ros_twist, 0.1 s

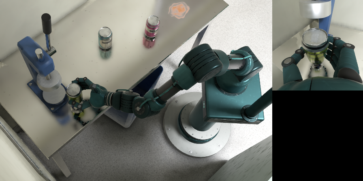R 764 186 985, 91 -24 -34, -26 -97 0, 60, tips 0 -45 144, 35 31 146, 12 33 146, -12 34 146, -35 33 146. Camera 611 726 2373, -7 -38 -92, -100 -3 8

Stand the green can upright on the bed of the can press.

twist: {linear: {x: 0.025, y: -0.006, z: 0.000}, angular: {x: 0.00, y: 0.00, z: 0.00}}
gripper: {position: 0.046}
thumb: {thumb_x: 0.000, thumb_y: 0.000, thumb_z: 0.000}
index: {index_x: 0.000, index_y: 0.000, index_z: 0.000}
middle: {middle_x: 0.000, middle_y: 0.000, middle_z: 0.000}
ring: {ring_x: 0.000, ring_y: 0.000, ring_z: 0.000}
little: {little_x: 0.000, little_y: 0.000, little_z: 0.000}
